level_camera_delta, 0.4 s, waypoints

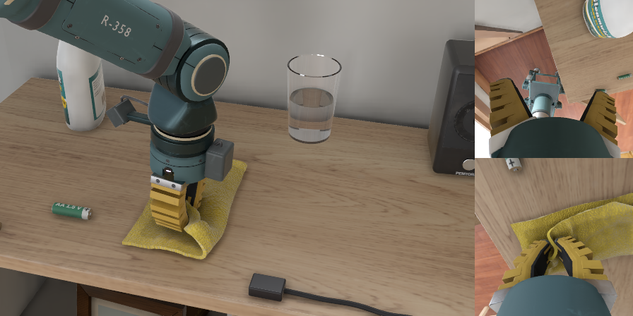R -67 468 602, -8 100 3, 35 0 94, 6. L -398 292 836, 0 100 0, 74 0 -67, 87. Camera 1292, 0 55 84, 100 -1 0

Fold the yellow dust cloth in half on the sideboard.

R489482504500512501501 L500500500500500500501
